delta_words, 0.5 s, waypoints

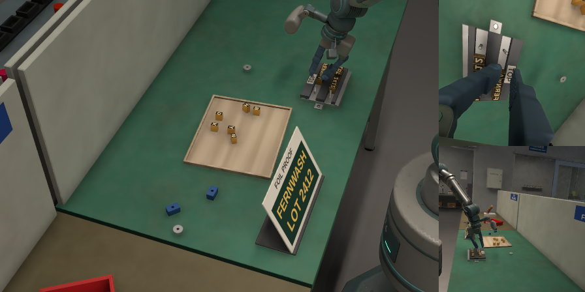R 242 1160 1470, -26 96 11, -88 -28 39, 20. Base. Camera 1225, -2 70 71, 100 3 0

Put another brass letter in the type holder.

R left 147 up 17 near 126 cw 29 tipright 1 open 6 B500500500
